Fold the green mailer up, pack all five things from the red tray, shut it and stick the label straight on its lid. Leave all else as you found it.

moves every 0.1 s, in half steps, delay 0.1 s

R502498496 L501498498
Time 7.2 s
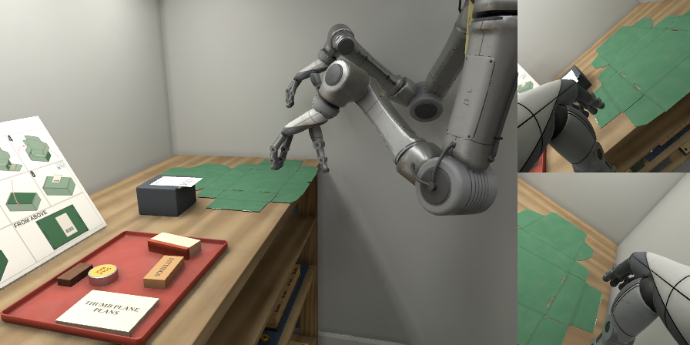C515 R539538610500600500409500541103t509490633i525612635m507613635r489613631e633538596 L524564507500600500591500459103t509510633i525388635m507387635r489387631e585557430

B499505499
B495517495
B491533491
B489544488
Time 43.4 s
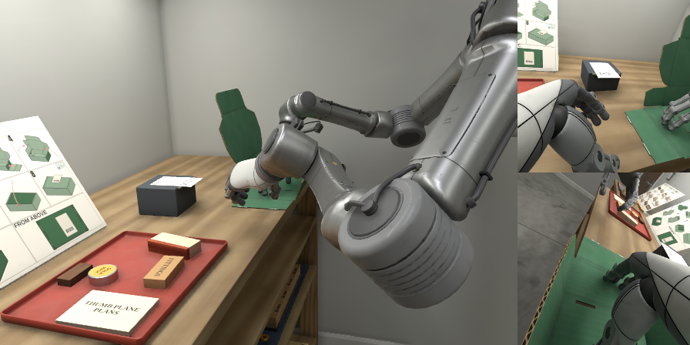C515 R512590548497600499446498416103t509488632i525612635m508620634r489613631e610554572 L498572479521570568595500470053t513484634i525415635m507415635r489414631e536546353

Ri501500500m499494502 L499500502
Rm499493502
Rm499492503
Rm499491503
Rm499490503
Rm499488503
Rm499487503
Ri499499500m499486503
Rt501508502i499500500m499485503
Rm499485503
Rm499484503
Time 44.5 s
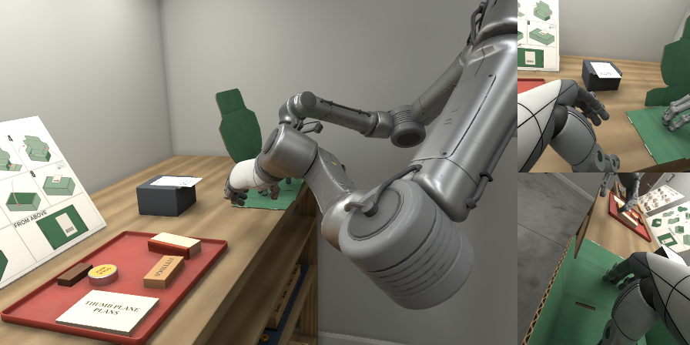C515 R512590547497600498446497416103t508486631i525612635m507618635r489613631e610554572 L497572479521571568595500470053t513484634i525415635m507415635r489414631e536547353

Rm499483502
Rm499482502
R507510499 L508498511499498502500t501496500i500503500m500503500r500503500
R506488501m500481503 L521496530496498505500t501493500i500507500m500507500r500507500
R498472504 L537494552493498510500t502490500i500510500m500509500r500510500
R483466507t500500501m501496501 L552492572493498514500t502490500i500510500m500510500r500510500
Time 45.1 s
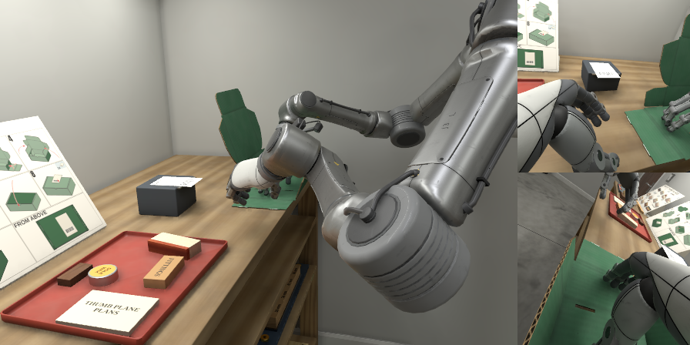C515 R513589547498600498446497416100t509492633i524612635m506605636r489613631e610554572 L499572482519572567596501471046t513481634i525418635m507418635r489417631e536549356

R481472506t499497500m500510499 L563490585491498518500t500493499i500504499m500502500r500505500e497556601
R492486503m500513498 L570490594489498519500t500502500i500501500m500500501r500501500e495552620
Rm500510498 L571490600489496519500t500501500i500501500m500502500r500502500e497548632
Rt500499500m500505499 L572492602489496519500t500498500i500501500m500501500r500502500e503540640
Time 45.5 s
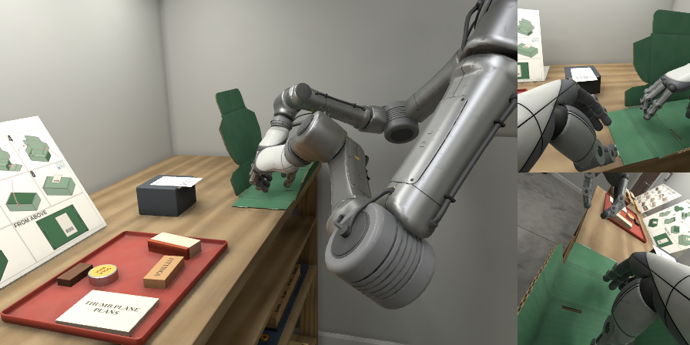C515 R509584548499600498446498416103t509491633i524612635m506608636r489613631e606551573 L510571499509578562595511472030t515472634i525426635m507424635r489426631e536561376

L574490603488498521500t501483496i499508498m500505498e508530642
L573490601488498521500t500499500i500501500m500502500e513520642
L573492601489498519500t500498500i500501500m500502500e518510640
L570492599489496519500t500493498i500505499m500504499e522500636
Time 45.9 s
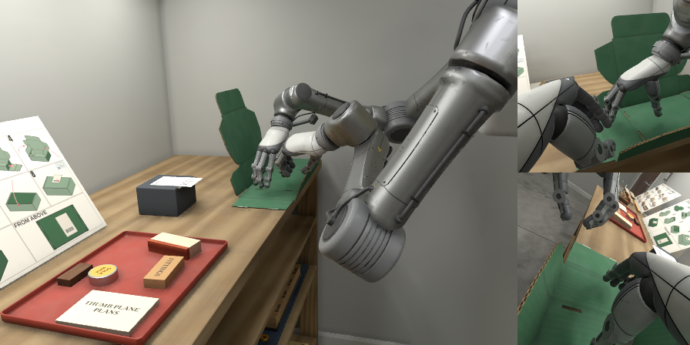C515 R509584548499600498446498416103t509490633i524612635m506613635r489613631e606551573 L525569521495583555594523474018t516464632i524431634m507429634r489427631e538568406

L554500594490498515500t499503501i500498501m500499500e521490615
L528516583495500511500e516488586
L505530563498500504500e509492549
L489540537e504496520
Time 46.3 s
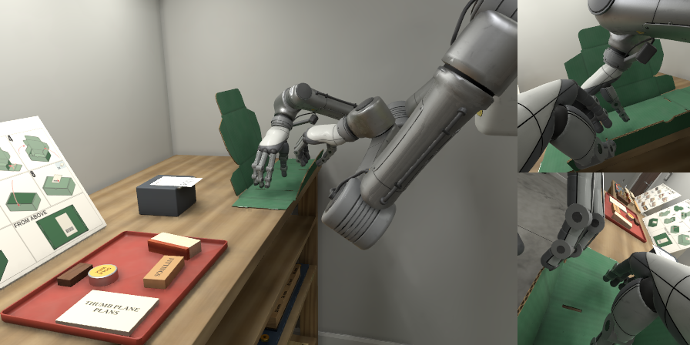C515 R510584548499600498445498416103t509490633i524612635m506613635r489613631e606551573 L536570541484586549591532473022t516468634i524429635m507428635r489428631e543567431

L483542516
L485540504
L490530497
hold
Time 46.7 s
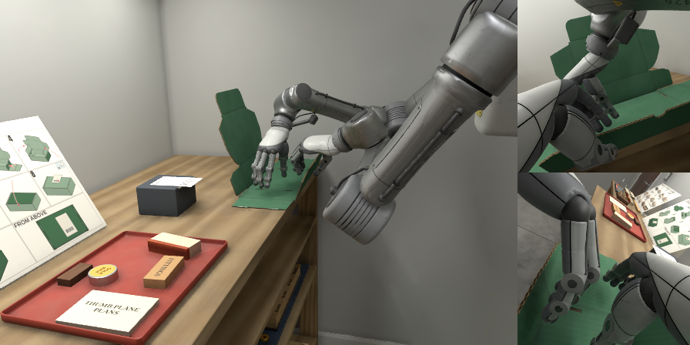C515 R510584548499600498445498416103t509490633i524612635m506613635r489613631e606551573 L533579547484586548591532473026t515470634i524428636m507428635r489428631e544567433

hold
hold
L499500497
hold
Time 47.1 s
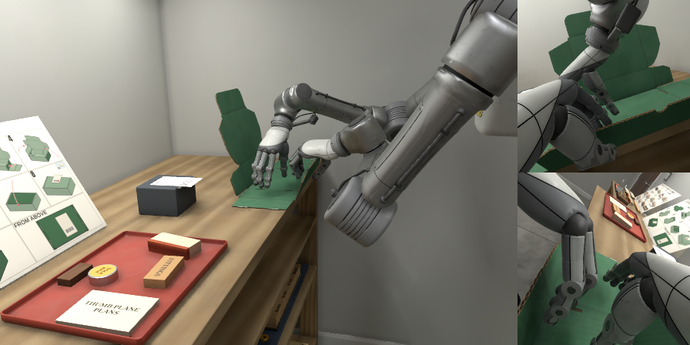C515 R510584548499600498445498416103t509490633i524612635m506613635r489613631e606551573 L533580547484586549591532473026t515470634i524428636m507428635r489428631e544568433

R501496494
hold
hold
hold
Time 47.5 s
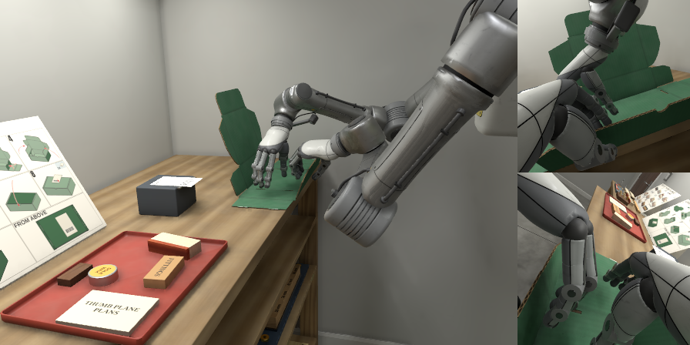C515 R510584548499600498445498416103t509490633i524612635m506613635r489613631e606551573 L533580547484586549591532473026t515470634i524428636m507428635r489428631e544568433

Lt500497500i500504499m500503500r500504500
Lt501495500i500506499m500504500r500505500
Li500505500m500504500r500505500
Lt501496500i500503500m500504500r500505500
Lt501497500i500504500m500504500r500505500
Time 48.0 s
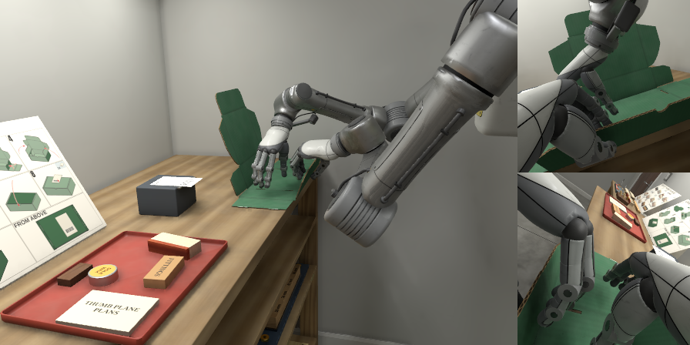C515 R510584548499600498445498416103t509490633i524612635m506613635r489613631e606551573 L533580547484586549591532473017t516466634i524433635m507432635r489433631e544568433

Lt501497500i500504500m500504500r500505500
Lt501497500i500504500m500504500r500505500
Lt501497500i500504500m500504500r500505500
Lt501497500i500504500m500505500r500505500
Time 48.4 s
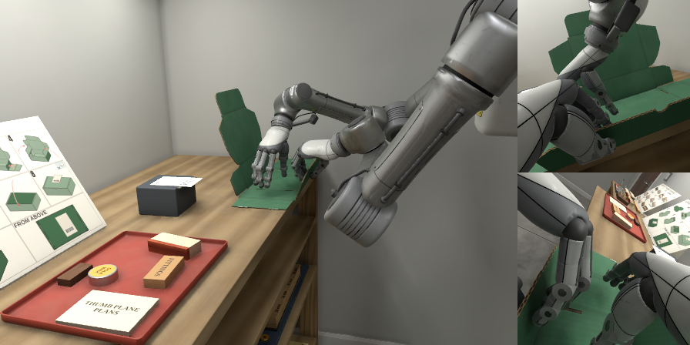C515 R510584548499600498445498416103t509490633i524612635m506613635r489613631e606551573 L533580547484586549591532473008t517462634i524438635m507437635r489439632e544568433

Lt501497500i500504500m500505500r500505500
Lt501497500i500505500m500505500
Lt500501500i500503500m500502500r500501499
Lt501493498i500502499m500501499r500503499
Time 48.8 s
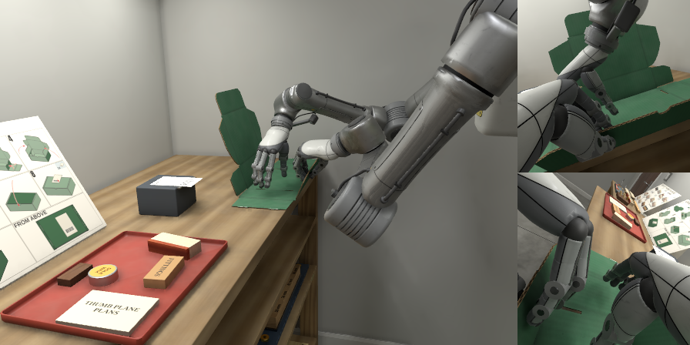C515 R510584548499600498445498416103t509490633i524612635m506613635r489613631e606551573 L533580547484586549591532473001t517460634i525443636m507442635r489443632e544568433

Lt501485495i499505497m500502498r500503499
Lt502480493i498508496m500503498r500503499
Lt502482493m499504498r500505498
Lt502482493i498509496m499505498
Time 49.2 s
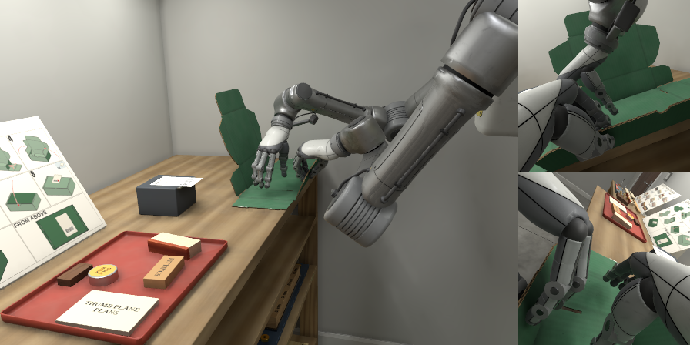C515 R510584548499600498445498416103t509490633i524612635m506613635r489613631e606551573 L533581547484586549591532473000t517458634i524444635m507442635r489443632e544568433

Lt501482493
Lt501482493
Lt501482493
Lt501482493
Lt501482493
Lt501482493
Lt501482493
Lt501482493
Lt501482493
R502498496 L500498487t500482493
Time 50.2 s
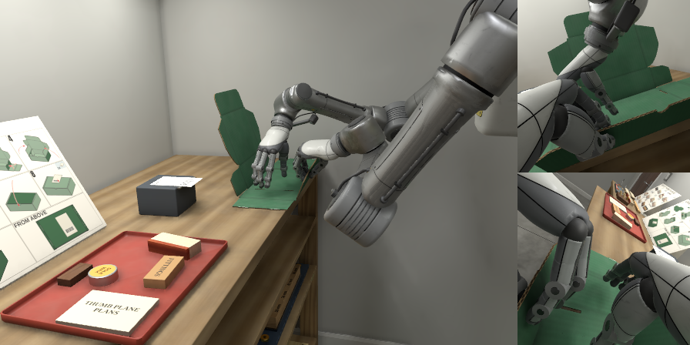C515 R510584548499600498445498416103t509490633i524612635m506613635r489613631e606551573 L533580547484586549591532473000t517458634i524444634m506443635r489443632e544568433

R504500495500498500500 L500498469t500482493
R507500495 L498498450t500482493i499509497e490506457
R507500495 L498498437500500500500t500482493e487506445
R507500495500498500500 L498498428t500482493e489508437
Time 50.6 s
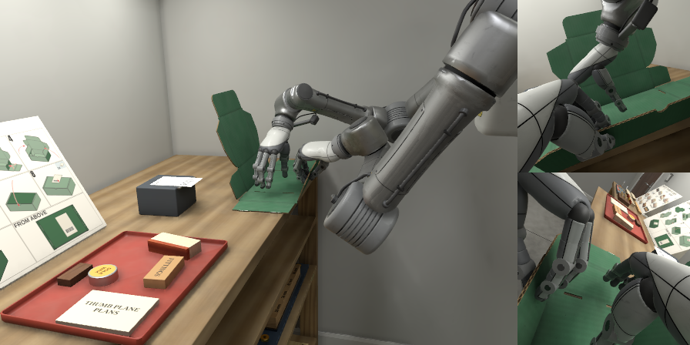C515 R510584547499600498446498416103t509490633i524612635m506613635r489613631e607551573 L532580540484586549591532473000t517458634i524444635m506443635r489444632e543569427

R507500495 L497498425t500482493e491508431
R507498495 L498500423500500500500t500482493e493504428
R506498496500498500500 L499498421t500482493e495502424
R506500496 L499498426t500482493r500505498e498500428
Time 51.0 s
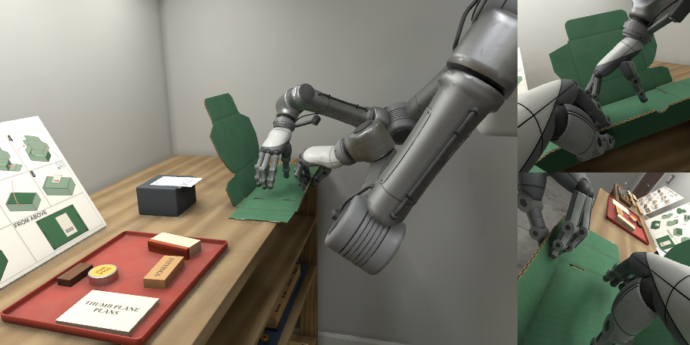C515 R512585547499600498447498415103t509490633i524612635m506613635r489613631e608552573 L532580524484586549591532473000t517458634i525444635m506443635r489444632e541570412

R506502496 L497500434t500482493e497496434
R506510496 L498500445500502500500t500482493e496494445
R505524498 L500500455t500482493e498496454
R503532499 L499498470t499482493
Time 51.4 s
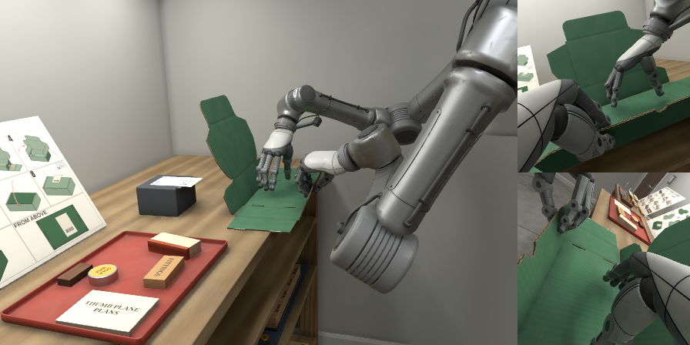C515 R513586546499600498448498415103t509490633i524612635m506613635r489613631e609552573 L531580511485586549590532472000t517458634i525444635m506443635r489444632e541570398

R501534498 L500498487t499482493
R501526498 Lt499482493
Lt499482493i498509496
R503522499502498496500 Lt499482493
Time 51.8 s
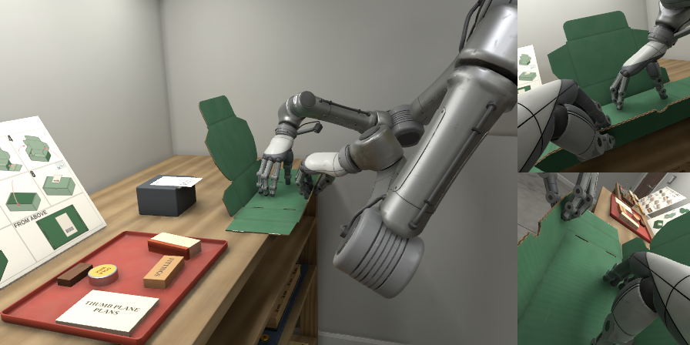C515 R512590546497600498448497415103t509489633i524612635m507613634r489613631e609554572 L531580508485586549590532472000t517458634i525444635m506443635r489444632e541569394

L498498499t499482493
Rm500500502 Lt499482493
Lt499491497i499504498m500502499r500502499
Rt500502501 Lt500501500i500501500m500501500r500501500
Rm500500502 Li500499500m500499500r500499500
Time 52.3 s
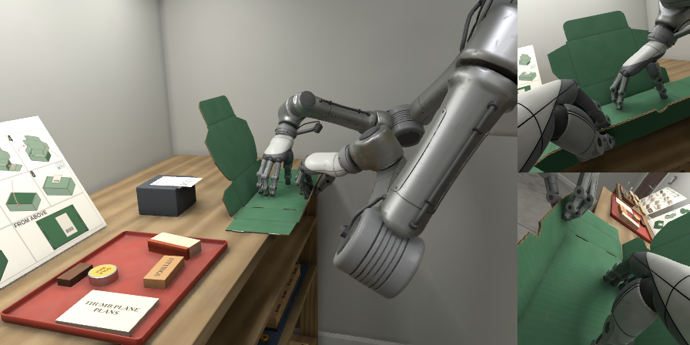C515 R512590546497600498448497415103t509488633i524612635m507613634r489613631e609554572 L531580508485586549590532472000t517458634i524443635m506443635r488444632e541569394

Rt500503501m500500503
Lt500500499i500499500m500498500r500499500
Li500499500r500498500
R503524499t500503501 Lt499504500i500495500m500495500r500495500
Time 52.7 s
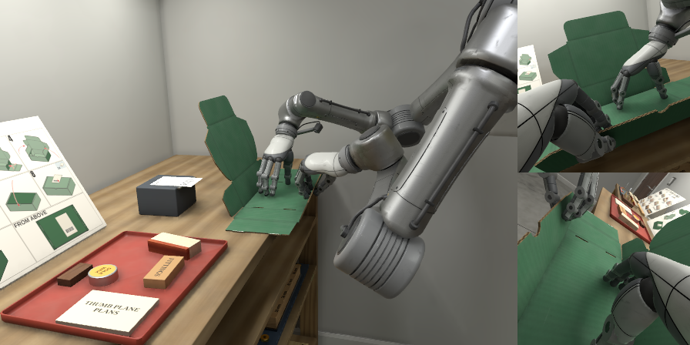C515 R512590546497600497448496415103t509489633i524612635m507612636r489613631e609554572 L531580508485586549590532472002t517461634i524442635m506441635r488442632e541569394

Rt500504501m500501501 Lt499509500i500490500m500491500r500492499
Lt498511500i500487500m500488500r500487500
Lt498511500i501487500m500488500r500486500
Rm499501501 Lt498511500i501488500m500488500r500487500
